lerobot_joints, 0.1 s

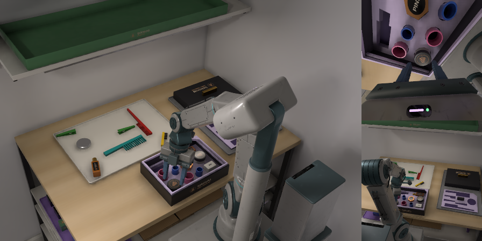R joints 33 -9 41 141 24 54 -127, 299 100 72, -12 22 -97, -88 -48 0, 53. Torso joints 355. Base. Camera -473 721 1145, 60 -49 -63, -61 -79 4
{"j1.pos": 32.7, "j2.pos": -8.8, "j3.pos": 40.7, "j4.pos": 141.0, "j5.pos": 23.8, "j6.pos": 53.6, "j7.pos": -127.2, "grip.pos": 49, "t1.pos": 355.0, "forward.pos": 0.0, "left.pos": 0.0, "turn_left.pos": 0.0}

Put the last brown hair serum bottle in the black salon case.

{"j1.pos": 32.4, "j2.pos": -8.2, "j3.pos": 43.6, "j4.pos": 133.7, "j5.pos": 21.8, "j6.pos": 57.2, "j7.pos": -115.0, "grip.pos": 49, "t1.pos": 354.9, "forward.pos": 0.0, "left.pos": 0.0, "turn_left.pos": 0.0}
